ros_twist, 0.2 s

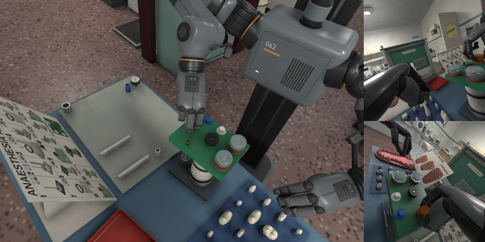R 498 -98 240, -1 0 -100, 80 60 -1, 23, tips 17 27 123, 25 66 125, 6 68 125, -13 40 61. L 530 178 235, 23 -53 -82, -84 32 -44, 0, tips 15 -38 123, 24 -49 124, 6 -50 124, -13 -51 121. Base. Camera 849 100 723, -53 -35 -77, -62 78 7

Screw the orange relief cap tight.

right_twist: {linear: {x: 0.001, y: 0.004, z: -0.001}, angular: {x: -0.02, y: -0.03, z: -1.82}}
right_gripper: {position: 0.008}
right_thumb: {thumb_x: 0.000, thumb_y: 0.000, thumb_z: 0.000}
right_index: {index_x: 0.000, index_y: 0.000, index_z: 0.000}
right_middle: {middle_x: 0.000, middle_y: 0.000, middle_z: 0.000}
right_ring: {ring_x: 0.000, ring_y: 0.000, ring_z: -0.009}
left_twist: {linear: {x: 0.000, y: 0.000, z: 0.000}, angular: {x: 0.00, y: 0.00, z: 0.00}}
left_gripper: {position: 0.000}
left_thumb: {thumb_x: 0.000, thumb_y: 0.000, thumb_z: 0.000}
left_index: {index_x: 0.000, index_y: 0.000, index_z: 0.000}
left_middle: {middle_x: 0.000, middle_y: 0.000, middle_z: 0.000}
left_ring: {ring_x: 0.000, ring_y: 0.000, ring_z: 0.000}
cmd_vel: {linear: {x: 0.000, y: 0.000}, angular: {z: 0.00}}
